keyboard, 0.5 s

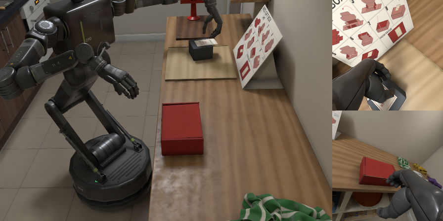R -193 723 1146, 28 96 0, 84 -24 -49, 70, tips 15 4 124, 21 89 125, 4 89 125, -12 90 122, -28 92 108. L 180 718 1675, -46 88 -7, -87 -43 25, 27, tips 15 -26 125, 21 -68 125, 4 -68 126, -12 -68 122, -27 -71 109. Base. Camera 1746, -3 58 81, 100 5 0

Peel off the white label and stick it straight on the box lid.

L> d45 f30 w79 i9 q17 j17
